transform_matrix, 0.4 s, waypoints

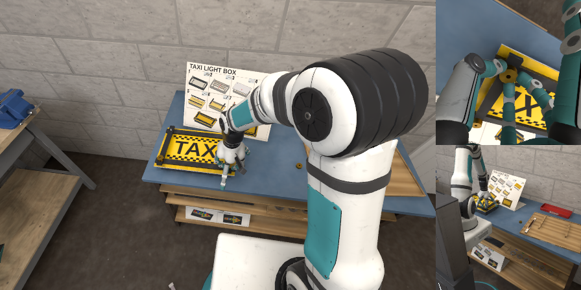R 450 213 87, 1 0 -100, 45 89 1, 21, tips 0 -17 146, 93 -30 143, 12 14 146, -10 16 146, -92 -30 144. Base. Head 8 53. Camera 15 199 796, 59 8 -80, 14 -99 0
matrix: -0.894 0.448 0.005 0.450 0.448 0.894 0.004 0.213 -0.003 0.006 -1.000 0.087; gripper: 0.021; thumb: 0.000 -0.017 0.146; index: 0.093 -0.030 0.143; middle: 0.012 0.014 0.146; ring: -0.010 0.016 0.146; little: -0.092 -0.030 0.144
base: 0.000 0.000 0.000
head: 0.140 0.926

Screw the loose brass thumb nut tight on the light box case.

matrix: -0.257 0.966 0.005 0.451 0.966 0.257 0.007 0.212 0.005 0.006 -1.000 0.087; gripper: 0.006; thumb: 0.000 -0.004 0.139; index: 0.090 -0.029 0.145; middle: 0.004 0.005 0.140; ring: -0.005 0.004 0.139; little: -0.090 -0.029 0.145
head: 0.138 0.926
